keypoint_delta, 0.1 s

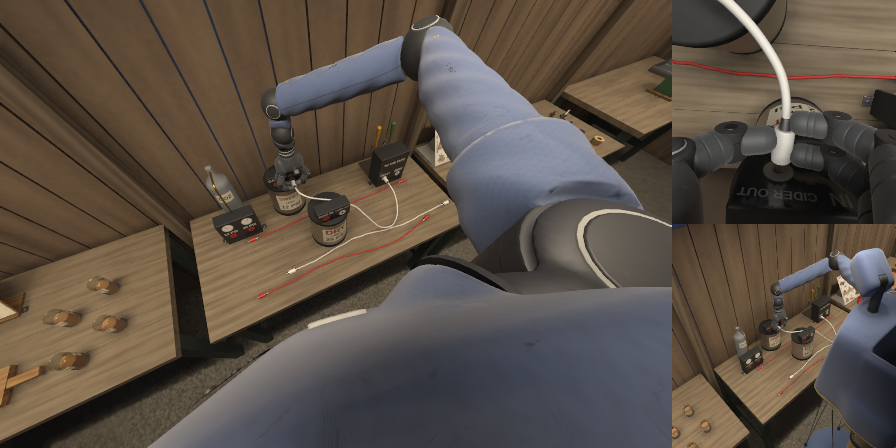R -182 747 654, 0 100 -3, -90 -1 -44, 8, tips 0 -17 157, 15 13 160, -15 15 160. Base. Head -26 58. Camera 971, 0 85 52, 100 0 0

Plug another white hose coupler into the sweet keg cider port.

R498500507492500497507501504t500521487i500481489m500480489 B500500500 E500500
